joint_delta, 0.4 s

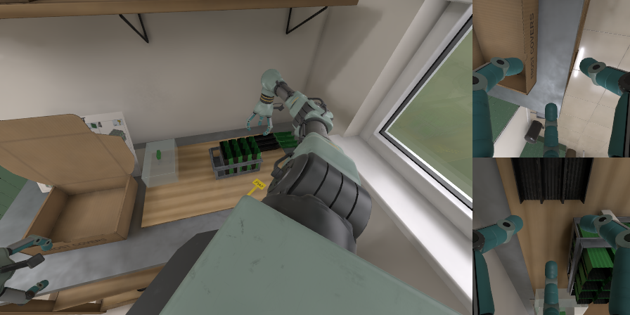R joints 19 70 -3 53 109 -110 -104, 354 -714 133, 10 11 -99, -28 96 8, 76, tips 0 -45 147, 40 23 147, -40 23 147. L joints 74 38 -75 116 100 -105 98, 506 125 216, 29 -15 -95, -94 13 -31, 75, tips 0 46 147, 39 -23 147, -39 -23 147. Torso joints 472. Base. Head -57 48. Camera 68 -70 686, 36 -56 -75, -84 -55 0

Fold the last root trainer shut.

R515429489418397593400499i500500500m500500500 L500500500501500500501501t500500500i500500500m500500500 E500500
